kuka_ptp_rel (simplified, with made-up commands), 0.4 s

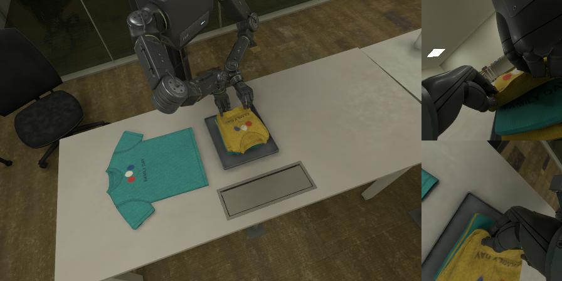R joints 80 36 -125 126 51 -59 -31, 335 -125 102, 48 -35 -80, -51 63 -59, 1, tips 15 27 105, 18 41 105, 3 40 106, -11 39 102, -23 40 92. L joints 21 31 -80 110 -48 -49 92, 403 -31 102, 48 -35 -80, -76 30 -58, 2, tips 7 -29 104, 18 -42 106, 4 -45 108, -12 -41 103, -23 -40 92. Torso joints 798. Base. Camera 803 -693 997, -39 39 -83, 80 60 -10

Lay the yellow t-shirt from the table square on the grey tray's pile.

R: PTP_REL {A1 -2.64, A2 -2.00, A3 0.38, A4 0.11, A5 -3.37, A6 -2.80, A7 5.28}
R: GRIP(0.0)
L: PTP_REL {A1 -1.63, A2 1.03, A3 -0.09, A4 -0.95, A5 -4.75, A6 2.34, A7 3.21}
L: GRIP(0.4)
